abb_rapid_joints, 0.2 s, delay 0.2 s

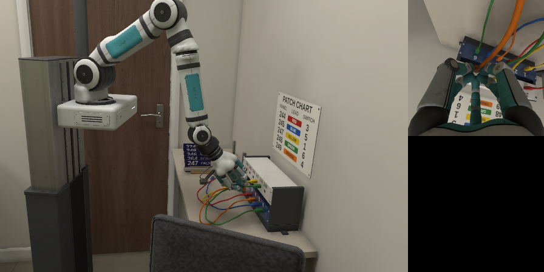R joints 15 47 120 -34 -30 -46, 618 -78 166, 64 12 -76, 26 90 35, 9, tips 0 -18 145, 16 2 143, 5 8 140, -7 8 141, -9 -5 140. Torso joints 868. Base. Camera 500 -1167 651, -2 96 -27, 100 4 5
MoveAbsJ [15.2,47.5,120.2,-34.4,-29.8,-46.4], vmax, fine, tool0;
g_MoveTo 9.2;
Set_thumb [0.0,-18.1,144.7];
Set_index [16.4,2.0,143.5];
Set_middle [5.4,7.7,140.3];
Set_ring [-6.8,7.9,140.9];
Set_little [-9.2,-4.8,140.3];
Set_torso [868.0];
Set_base [0.0,0.0,0.0];

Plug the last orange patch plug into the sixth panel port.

MoveAbsJ [11.5,50.9,112.0,-31.4,-24.9,-44.8], vmax, fine, tool0;
g_MoveTo 0.0;
Set_thumb [0.0,-11.1,141.2];
Set_index [4.3,-1.4,138.2];
Set_middle [3.2,4.9,138.2];
Set_ring [-3.6,4.5,138.5];
Set_little [-7.3,-2.5,139.0];
Set_base [0.1,0.1,0.0];
